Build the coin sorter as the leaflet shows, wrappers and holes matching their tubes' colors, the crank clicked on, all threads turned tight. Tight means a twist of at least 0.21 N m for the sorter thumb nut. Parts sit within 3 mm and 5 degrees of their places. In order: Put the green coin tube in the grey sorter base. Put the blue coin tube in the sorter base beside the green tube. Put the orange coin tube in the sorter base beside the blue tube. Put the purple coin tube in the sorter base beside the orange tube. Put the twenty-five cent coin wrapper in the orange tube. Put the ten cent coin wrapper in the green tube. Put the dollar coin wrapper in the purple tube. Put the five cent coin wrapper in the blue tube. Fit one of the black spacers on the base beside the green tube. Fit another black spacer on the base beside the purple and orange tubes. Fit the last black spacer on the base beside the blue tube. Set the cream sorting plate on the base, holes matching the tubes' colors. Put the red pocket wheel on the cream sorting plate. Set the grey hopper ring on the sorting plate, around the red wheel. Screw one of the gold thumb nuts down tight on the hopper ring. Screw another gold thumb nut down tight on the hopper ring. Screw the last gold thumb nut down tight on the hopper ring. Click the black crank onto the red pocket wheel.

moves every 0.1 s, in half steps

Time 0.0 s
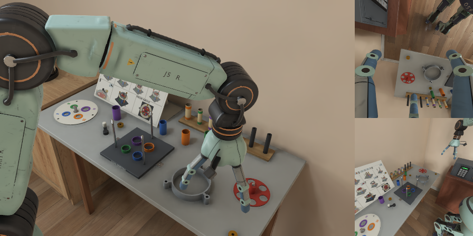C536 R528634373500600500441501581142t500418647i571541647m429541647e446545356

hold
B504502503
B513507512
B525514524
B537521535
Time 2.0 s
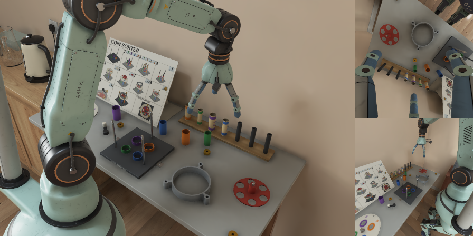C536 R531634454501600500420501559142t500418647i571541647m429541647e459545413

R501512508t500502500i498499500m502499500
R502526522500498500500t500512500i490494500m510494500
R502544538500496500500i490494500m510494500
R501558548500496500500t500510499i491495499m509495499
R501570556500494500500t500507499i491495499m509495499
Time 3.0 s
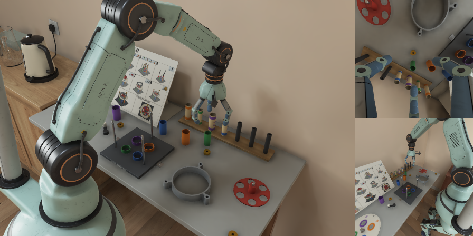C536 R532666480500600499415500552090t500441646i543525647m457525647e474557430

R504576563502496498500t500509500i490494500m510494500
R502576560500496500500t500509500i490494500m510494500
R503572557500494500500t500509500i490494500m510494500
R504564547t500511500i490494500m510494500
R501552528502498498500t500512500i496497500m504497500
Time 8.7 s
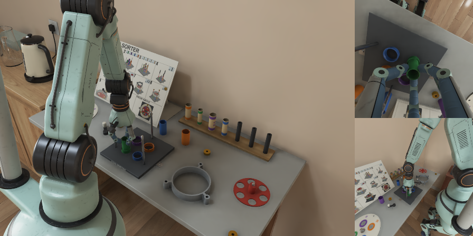C536 R452694480500600500428500569021t500479647i515509646m485509647e448554441

Rt500499500i501500500m499500500
R500500500t500497500i503502500m498501500
Rt500495500i504503500m496502500
Rt500488499i511507499m488507499
Rt500491500i510506500
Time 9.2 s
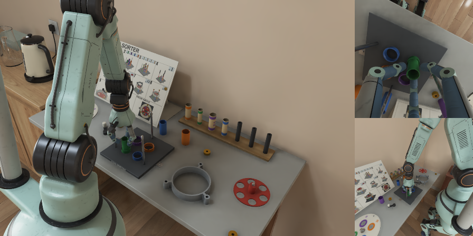C536 R452694480500600500428500569039t500470647i523514646m477513646e448554441

Rt500496500i507504500m493504500
hold
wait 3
R500498500
R500494500
R500486500
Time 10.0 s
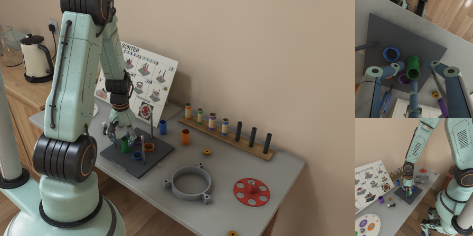C536 R452694480500600500428500569047t500468647i527516646m473516647e448554440

R500472500
R500454500
R500428500
R505408507500506500500
R528406525500524500500
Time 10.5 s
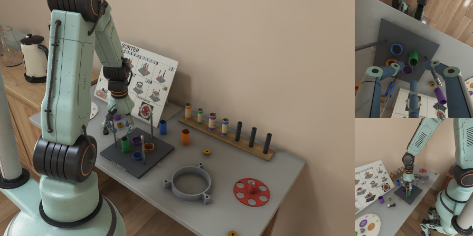C536 R452681481500600500428500569047t500468647i527516646m473516647e446547427

R554414547498542500500
R574436567498558502500
R585452578500566500500
R589468579500570500500
R585482574500568500500
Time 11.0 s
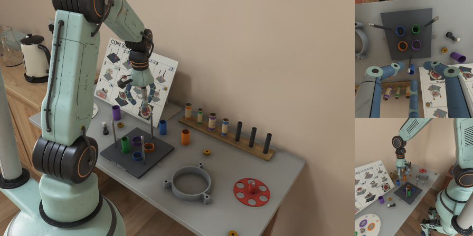C536 R471661498499600500475500597047t500469647i527516646m473515647e450549430

R576512567500560498500
R565542556500550498500
R543564536500534498500
R522576520500518498500
R509578509502508498500
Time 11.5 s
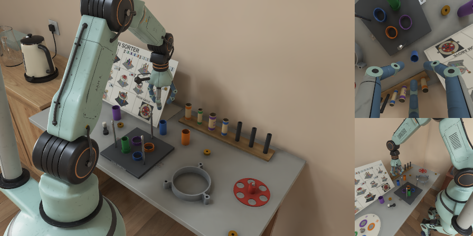C536 R486673511500600499514501599047t500469647i527516646m473515647e459560445

R504576502
R500566500
R500552500
R500530500
hold
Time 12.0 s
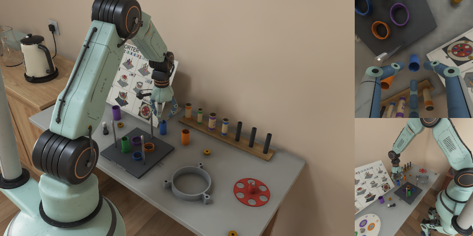C536 R486688512500600500515500599047t500469647i527516646m473515647e462566452

R498500498
hold
R500502500t500505500i496497500m505498500
R504518502
R504534504t500505500m505498500
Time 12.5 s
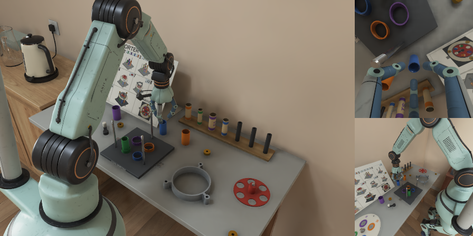C536 R486690511500600500515500599040t500472647i525514646m476514647e463567453

R504542504t500505500i496498500m504497500
R502538502t500505500i496498500m504497500
R500524500t500505500i496498500m504497500
Rt500505500i496498500m505497500
Rt500505500i496498500m505497500
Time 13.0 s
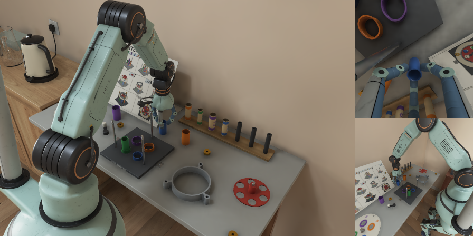C536 R487697512500600500515500599028t500479647i520512647m481511647e464571456

Rt500501499i499499499m502499499
Rt500507497i491495496m509495495
Rt500513493i484491491m517490490
R500496500t500517492i480488489m520488488
R500478500
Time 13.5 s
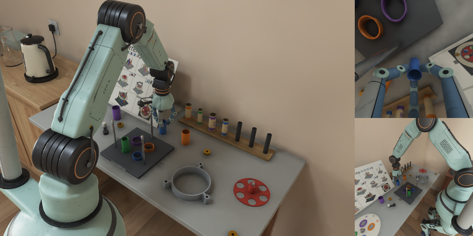C536 R487697512500600500515500599024t500481646i519511646m483510646e464571456

R500454500t500515493
R500424500t500513494i484491492m516490491
R498402498t500510495i487493494m513492493
R498386498t500511495i486492493m514491493
R497384494498504500500t500513494i484491492m517490491
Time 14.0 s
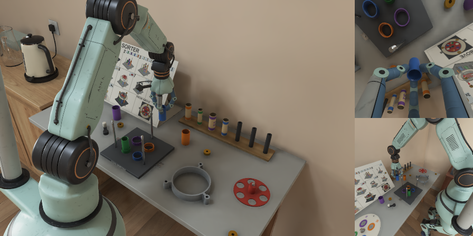C536 R487675512500600501515499599024t500480646i519511646m483510646e460561446

R488388477498512502500t500515493i482490490m519489489
R476400456500518502500t500516493i481489490
R462428430500528500500
R450452409498538500500
R447482401498542502500
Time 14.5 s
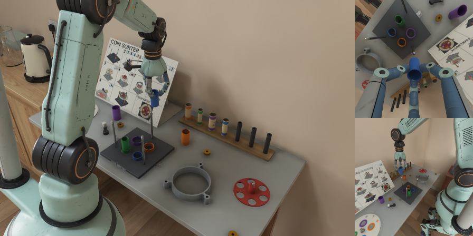C536 R479652497501600501536499593024t500481646i518511646m483510646e451547425

R447506403498542502500
R450528409498540502500
R455544419498534502500
R468558439500526502500
R478570458500520500500
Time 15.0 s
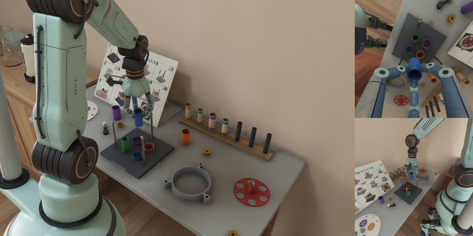C536 R467660474500600501565500576024t500481646i518511646m483510646e444542411

R487574473498512500500
R491574485
R497572494500502500500
R500570498
R500558500
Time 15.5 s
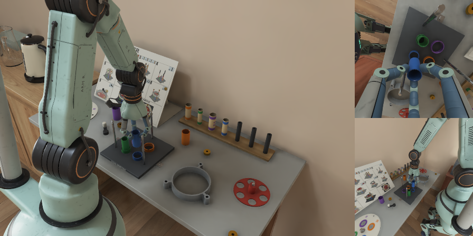C536 R465679470500600500569500572024t500481646i518511646m483510646e449546423

R500546500
R500526498
R500508498t500510495i487492493m513492493
hold
hold
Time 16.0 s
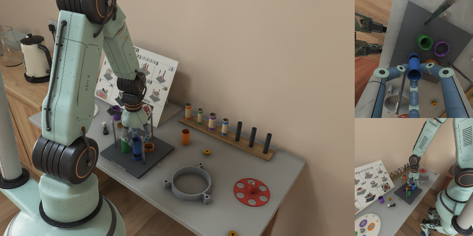C536 R465687470500600500569500572024t500480646i519511646m483510646e451549429

R500512500i487493494
R500524500
R500524500
R500520500
R500520500
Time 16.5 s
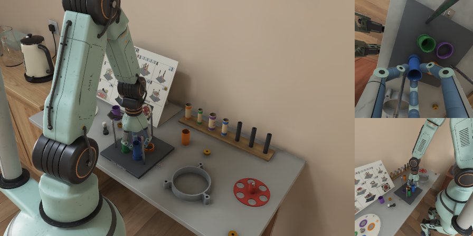C536 R465692470500600500569500572025t500480646i519511646m483510646e453551433

R500520500
R500514500
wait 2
Rt500509496i489494495m511493495
Rt500503499i496498499m504498499
R500500500t500499500i501500500m499500500
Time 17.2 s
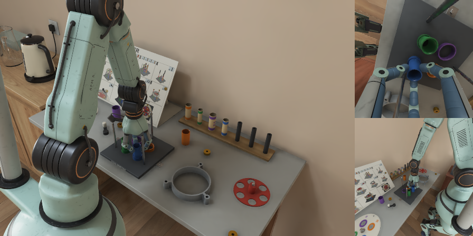C536 R465695470500600501569500572026t500480646i519511646m482510646e454553436

Rt500497500i503502500m497502500
Rt500495500i504502500m496502500
Rt500487500i510506500m489506500
Rt500490500i507504500m491505500
Rm494504500
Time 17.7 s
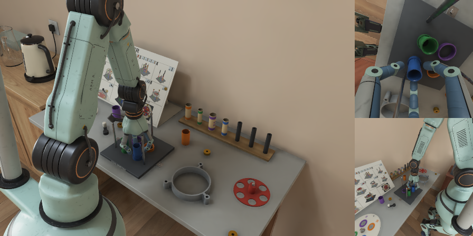C536 R465695470500600501569500572048t500468646i528516646m472516646e454553436

hold
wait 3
R500498500
R500494500
R500488500
R500474500
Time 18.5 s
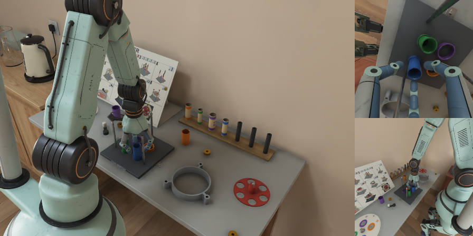C536 R465693470500600500569500572049t500467646i528516646m472517647e454552434

R500458502
R500436500
R502416500
R511406507500496500500
R529408517500492502500
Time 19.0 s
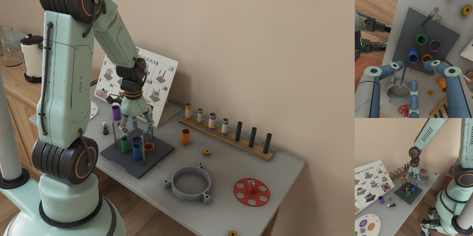C536 R466672471500600501568499574049t500467646i528516646m472517647e448544418

R559450534498484502500
R586502548498478500500
R599534558498474500500
R599542558500472498500
R595544553500474498500
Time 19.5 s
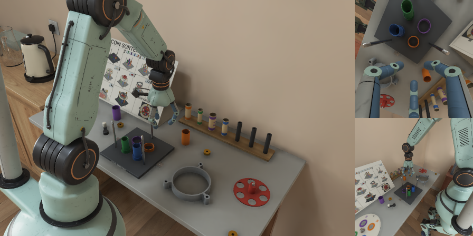C536 R490674485499600500550501586049t500467646i528516646m472517647e457550429

R594546551500474498500
R592546551502474498500
R584544548502478498500
R557542532500486498500
R529540515500492498500
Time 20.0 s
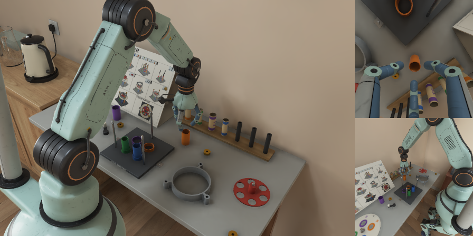C536 R510686496499600499533501594049t500467646i528516646m472517647e471564443

R510526505
hold
R500500500502500498500
hold
hold
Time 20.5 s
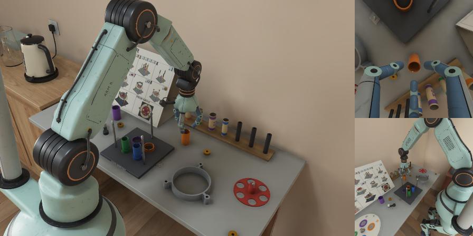C536 R510688496500600500532500595049t500467646i528516646m472517647e473566445

R502518502t500504500i497498500m504497500
R504536504
R504544504t500504500i497498500m504497500
R502540500t500504500i497498500m504498500
R500524500t500504500i497498500m504498500
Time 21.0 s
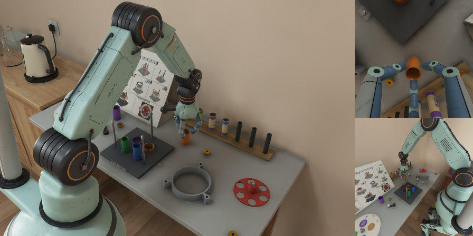C536 R511697497500600500532500595039t500473646i525514646m477513647e475570448

Rt500504500i497498500m504498500
Rt500504500i497498500m504498500
Rt500504500i497498500m504498500
Rt500504500i497498500m504497500
Rt500499501i496498501m500499500
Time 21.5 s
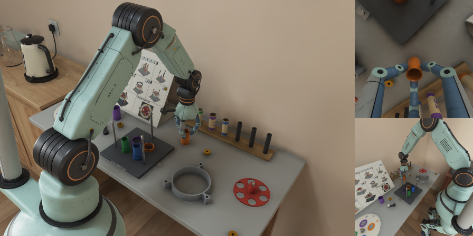C536 R511697497500600500532500595030t500477647i521512646m480512647e476571449

R500496500t500505498i494497498m507495497
R500476500t500511495i486493493m515491492
R498450498t500512495i487493493m516492492
R490420495500496500500
R475402492500492500500
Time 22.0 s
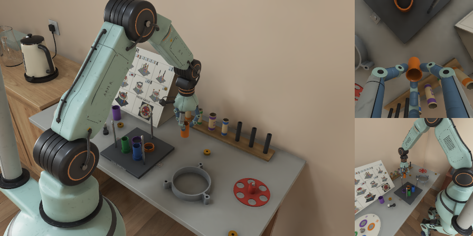C536 R509684496500600501531499595028t500478646i520511646m482511646e472565444

R442408480500484500500t500511495i487493493m515491492
R411430467498476500500t500513494i485491492m517490491
R395450464498472500500t500514494i483490491m519489490
R393464462500470502500t500515493i482490490m519488489
R403498465500474502500
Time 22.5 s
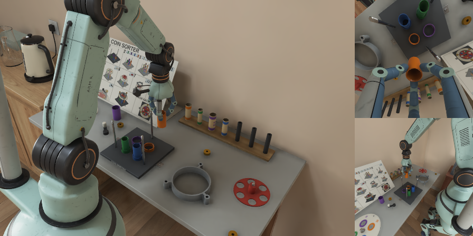C536 R487669488501600501510499599027t500478646i520511646m482511646e456550429

R418530470500478502500
R446558481498484502500t500512494i485492492m516490491
R473572491498492502500t500514494i483490492m518489490
R490570497t500512495i485491493m516490492
R496552498t500514494i483490491m518489490
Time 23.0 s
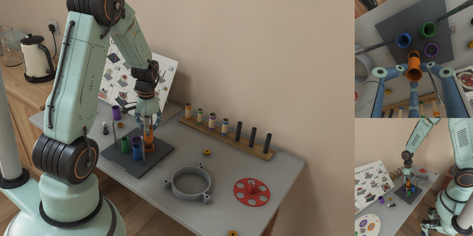C536 R475685484500600500498500600027t500478646i520511646m482511646e455552434

R498528498t500515493i482490490m519489489
Rt500513494i485492492m516490491
Rt500510496i488493495m513492494
hold
R500502500
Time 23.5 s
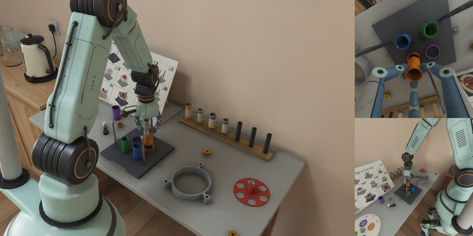C536 R475687483500600500498500600028t500478646i520511646m482511646e456553436

R500512500i488493494m513492493
R500524498498500500500
R500524498
R500520500
R500520500
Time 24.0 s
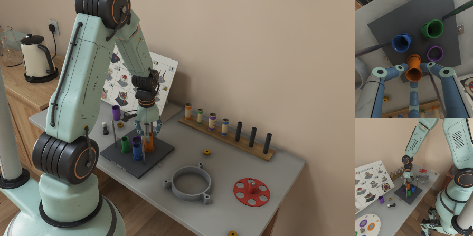C536 R475692483500600499498501600028t500478646i520511646m482511646e457556440

R500522500
R500514500
hold
Rt500511495i487493494m514491493
Rm513492494
Rt500508497i490495496m510494496
Rt500503499i497498499m503498499
R500500500t500499500i501500500m499500500
Rt500497500i503501500m497501500
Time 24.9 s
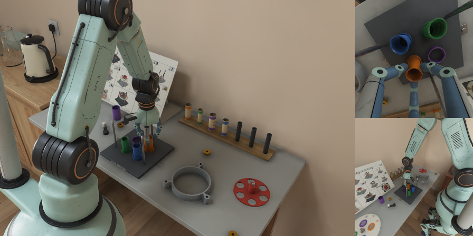C536 R475695483500600499498501600029t500478646i521511646m481511647e458557442

Rt500495500i504502500m496502500
Rt500489500i510506500m489506500
Rt500491500i507505500m491505500
Rm494504500
hold
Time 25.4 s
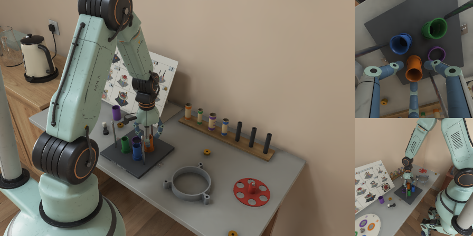C536 R475695483500600499498501600051t500466646i529516646m471517647e458557442

hold
Ri500500501
hold
R500498500
R500494500
R500488500
R500472500
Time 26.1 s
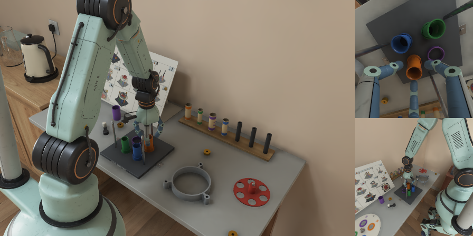C536 R475693483500600499498501600052t500466646i530517647m471517647e458557441

R500452500
R500426500
R500404502
R495388508
R486386517500498500500
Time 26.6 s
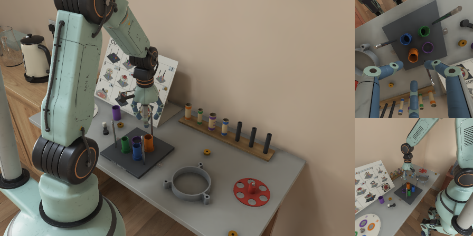C536 R474668484500600500498500600052t500466646i530517647m470517647e451548426

R463422547
R440470577498496502500
R429514594498494502500
R427542595
R427552593502496500500
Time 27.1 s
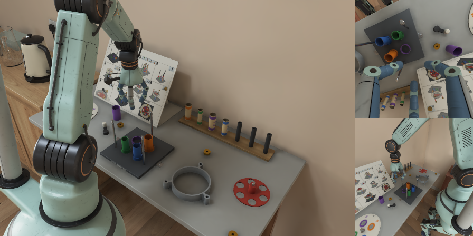C536 R457667505500600499495501600052t500466646i530517647m470517647e447551435

R427554592502494500500
R427554592
R427556593502496502500
R429554592504496502500
R434552584504496500500
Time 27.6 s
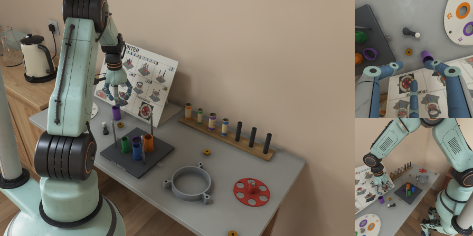C536 R439679527500600499491501600052t500466646i530517647m470517647e441566457

R452550560502496500500
R477546532
R493528511
R498510504
hold
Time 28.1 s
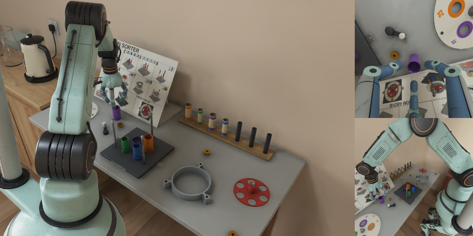C536 R432688536500600500489500599052t500466646i530517647m470517647e438575466

hold
R504518502t500504501i495497500m504497500
R505536507
R503542506t500505500i495497500m504497500
R500538502t500506500i495497500m505497500
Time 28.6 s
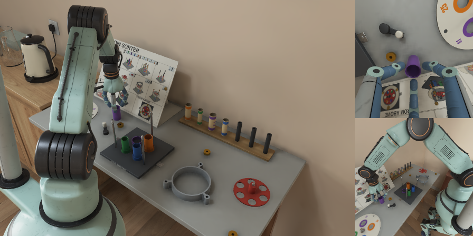C536 R433694537500600500489500599043t500470647i525514647m474515647e438578468

R500524498t500506500i495497500m505498500
Rt500505500i495497500m505498500
Rt500506500i495497500m505497500
Rt500501500i498499500m501499500
Rt500507497i491495496m508495496
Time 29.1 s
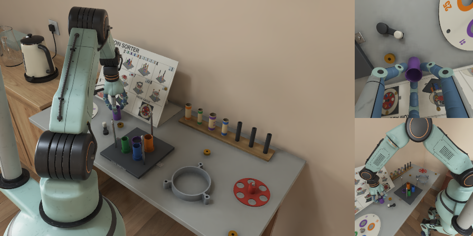C536 R433697537500600500489500599032t500476647i521512648m478513647e438580469

Rt500513494i483491491m516491492
R500496500t500517492i478488487m521488488
R500476500i479488488m520488489
R502454496
R517442471500496500500
